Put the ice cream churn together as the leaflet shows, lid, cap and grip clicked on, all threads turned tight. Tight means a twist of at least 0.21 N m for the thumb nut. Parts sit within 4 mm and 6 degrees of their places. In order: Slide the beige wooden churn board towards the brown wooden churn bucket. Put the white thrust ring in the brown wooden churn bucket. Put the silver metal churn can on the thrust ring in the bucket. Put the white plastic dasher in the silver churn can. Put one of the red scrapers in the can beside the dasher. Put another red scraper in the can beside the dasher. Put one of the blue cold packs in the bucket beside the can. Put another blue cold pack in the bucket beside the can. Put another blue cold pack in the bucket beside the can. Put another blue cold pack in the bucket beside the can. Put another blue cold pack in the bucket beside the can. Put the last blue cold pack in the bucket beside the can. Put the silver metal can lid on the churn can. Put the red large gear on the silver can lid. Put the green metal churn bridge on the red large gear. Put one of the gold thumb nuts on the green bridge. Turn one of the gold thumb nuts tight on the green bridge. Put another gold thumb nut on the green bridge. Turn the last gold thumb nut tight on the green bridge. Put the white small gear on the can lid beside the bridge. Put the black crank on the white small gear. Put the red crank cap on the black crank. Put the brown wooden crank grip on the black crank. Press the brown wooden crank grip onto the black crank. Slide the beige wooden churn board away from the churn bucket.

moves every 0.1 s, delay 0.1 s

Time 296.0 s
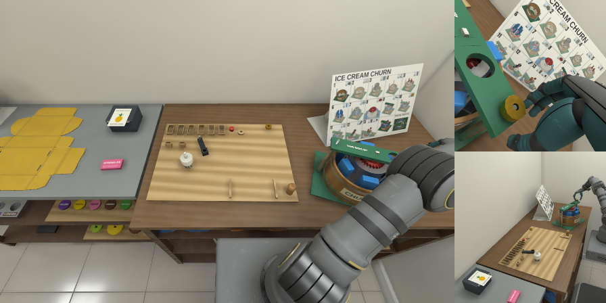C552 R655623339500600500499500600035t513516605i520564605m505563605e583569292 E500552

R456499502
R465499473m500501500e468466490
R493499466t513509501
R531499474t506506500
R544501500t501502500
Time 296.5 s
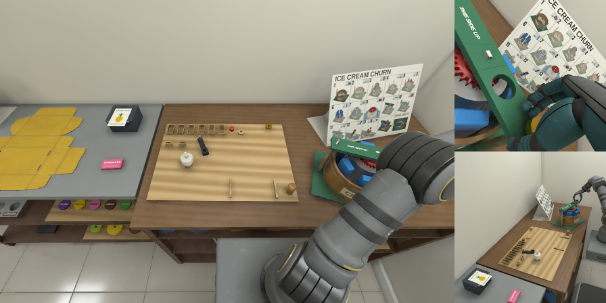C552 R646622335500600500498500600036t513515605i520562605m506566606e574561292 E500552

R535502525m499492499
R505502532m499493499
R469500527m500498500
R456499502
R465499474m500501500
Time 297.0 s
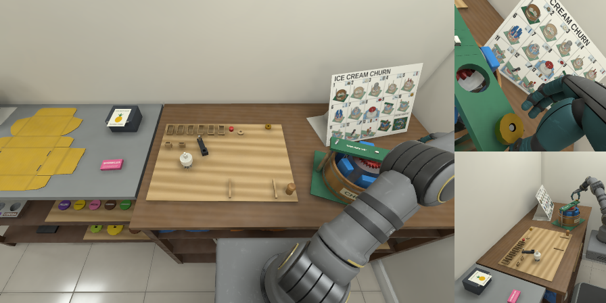C552 R652623343500600499499501600036t508514605i520562605m505562605e581569294 E500552

R486498471t513509500
R513499488t505505500
R522501506t501501500
R518501511
R507501506500500501500
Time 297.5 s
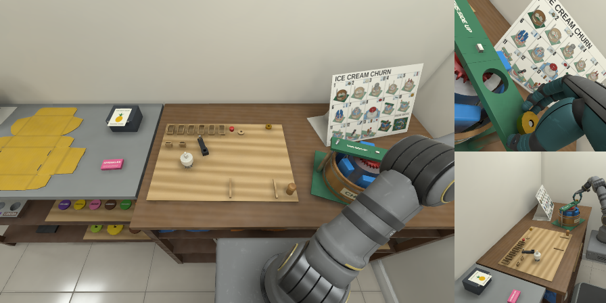C552 R649623338500600500499500600034t514516605i520562605m505564605e577564292 E500552

R501499502
hold
hold
R489499490e487489499
R483498481500500499500
R502498482
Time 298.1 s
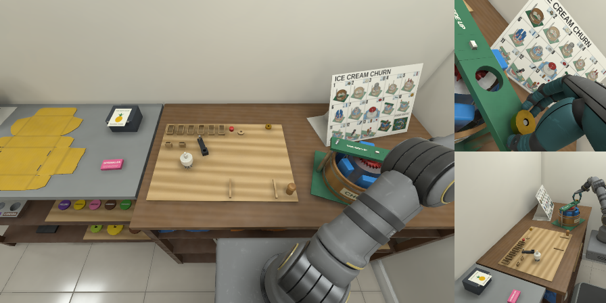C552 R649623338499600500499500600034t513516605i520562605m505563605e578565292 E500552

R530499492
R537500515m500490498
R523501531m499488498
R486501532i498492499m500496499
R458500517i500498500m500501500
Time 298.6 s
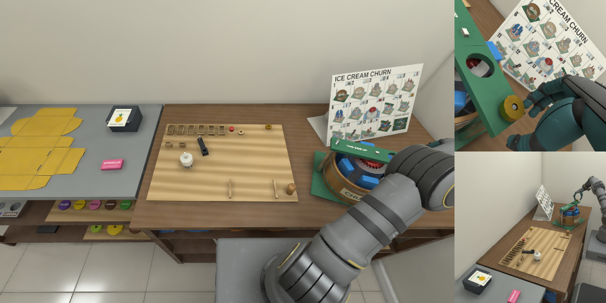C552 R655622339500600500498500600034t513516605i520564605m505562605e583571293 E500552

R459499486
R476499467i500501500
R513499468t509509500
R541500484t502503500
R542501513
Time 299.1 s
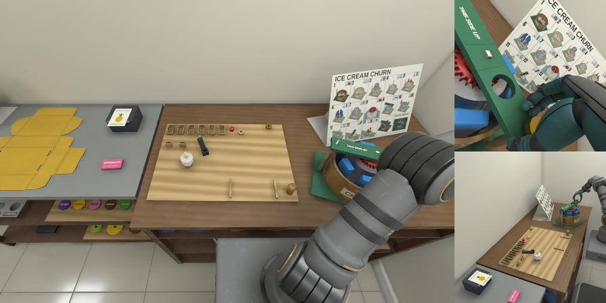C552 R646622335500600500498500600037t513515605i520562605m506566606e575561291 E500552

R524502531t499500500m498490499
R486501532i498492500e489501514
R458500517i500498500m500499500e463473508
R459499486e461463496
R476499467t510505500
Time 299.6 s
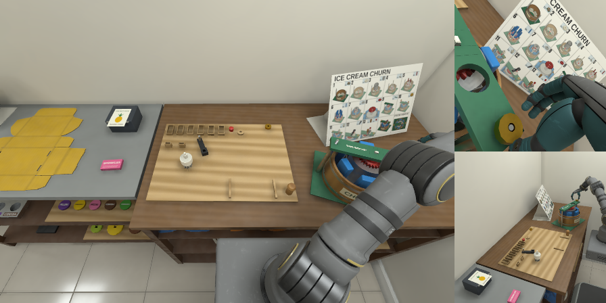C552 R650623343501600499499501600038t504511604i520562605m505562605e578568295 E500552

R513499469t510510500
R542500484t502503500
R542501513
R524502531m498490498
R485501532t499499500i498493500m499497500
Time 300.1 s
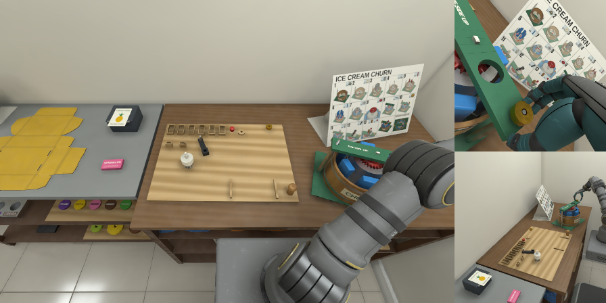C552 R654622336500600500498500600037t514517605i522568606m506565606e582568292 E500552

R458500517i499498500
R458499486m500501500
R476499466t510505501e477474488
R513499468t510510500i500501500e508502493
R542500484t503503500
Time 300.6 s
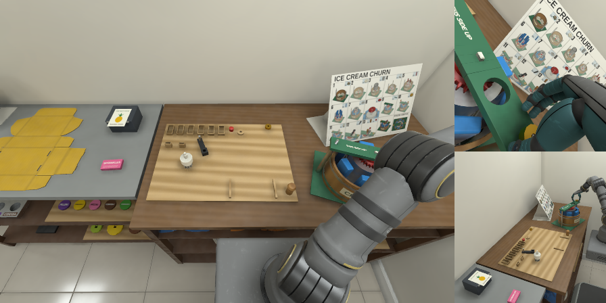C552 R645623338501600500499500600036t511513605i520562605m505562605e574562292 E500552

R542501513t500501500
R524502531m499490499
R485501532i499492499m500497500
R458500517i500498500
R459499486
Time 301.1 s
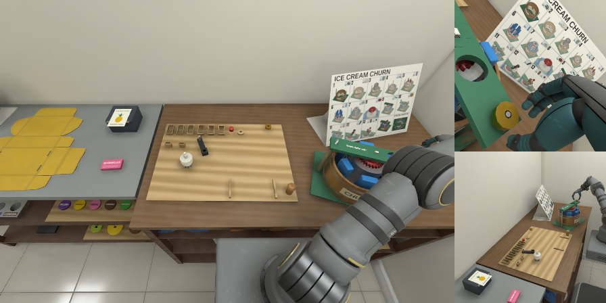C552 R654623342500600499498501600034t513516605i520563605m505562605e582571295 E500552

R476499467t510505500
R513499469t509510500
R542500484t502503500
R542501512
R523502530t499499500m498491498
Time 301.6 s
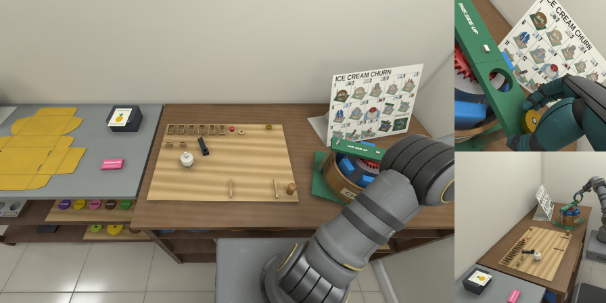C552 R650622335500600500498500600039t514517604i521566606m507571607e579564292 E500552

R485501532i498493499e488500514
R458500517i499498500m500499500e463473509
R459499486
R476499466m500501500
R513499468t510510500
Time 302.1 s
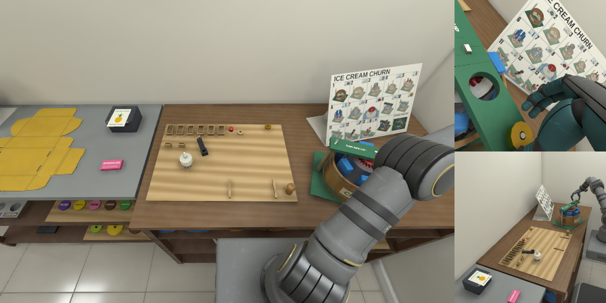C552 R646623342500600500499500600041t506508604i520562606m505562605e574564295 E500552

R542500484t503503500
R542501513t500501500
R526502529i499497499m499490499
R497501522i499493499m500496500
R479500502i500498500m500499500
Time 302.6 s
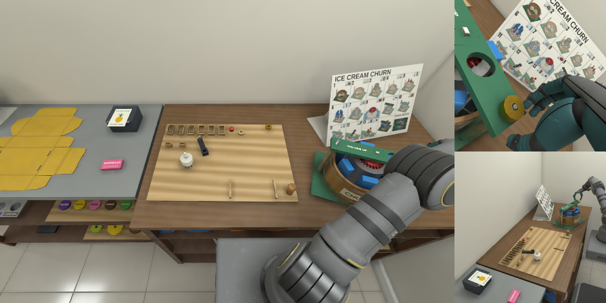C552 R655623337500600500498500600036t514516604i520565606m505564605e583571293 E500552

R479499489
Ri500501500
hold
hold
hold
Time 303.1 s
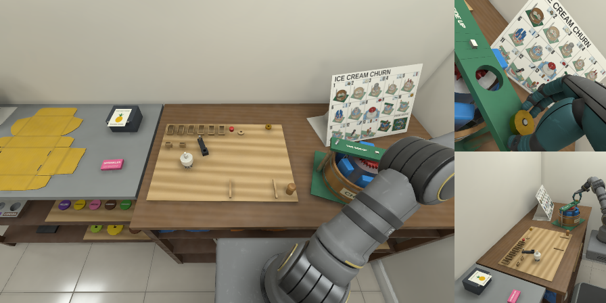C552 R650623339500600500499500600034t513516604i520562605m505562605e578566294 E500552

R500501500
R499502500
hold
hold
R500500501
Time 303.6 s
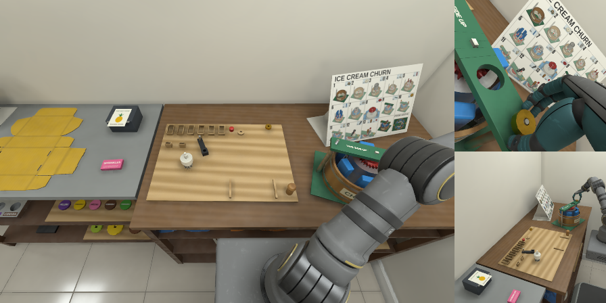C552 R650624339500600500499500600034t513516604i520563605m505562605e578566294 E500552

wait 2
Rt500503500i500497500m500497500
Rt500505500i500495500m500495500
hold
Rt500504500i500495500m500495500
Rt500499500i500495500m500495500
Rt500501500i500499500m500499500
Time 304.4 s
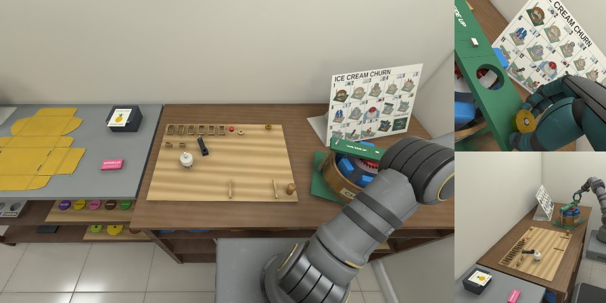C552 R650624339500600500499500600026t513519605i520558605m505558605e578566294 E500552

Rt501514497i499495499m500495498
Rt503527491i499489496m500489495
R500499500500502500500t504535485i498484494m499484493
R500499501500508501500
R500499501501515501500t503533485i497483494m499484493
